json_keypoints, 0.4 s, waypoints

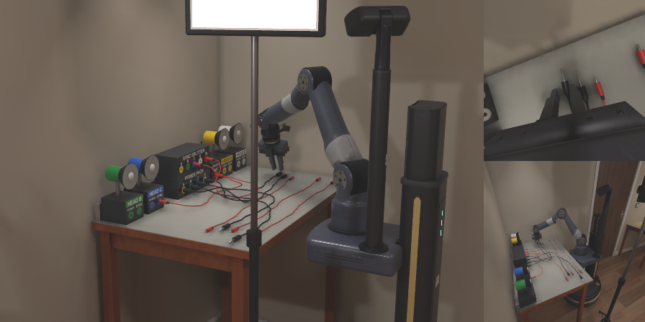R 494 -344 840, -3 -37 -93, -100 6 0, 22. Base. Camera -654 2156 1563, 45 -86 -25, -89 -46 0
{"arm": {"points": [496.6, -299.5, 951.0, 514.8, -345.7, 839.7, 472.4, -343.0, 839.8]}, "base": [0.0, 0.0, 0.000]}

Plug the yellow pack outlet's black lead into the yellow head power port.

{"arm": {"points": [493.9, -299.9, 926.6, 511.6, -346.3, 815.3, 469.2, -343.2, 815.4]}, "base": [-0.2, 0.0, 0.000]}
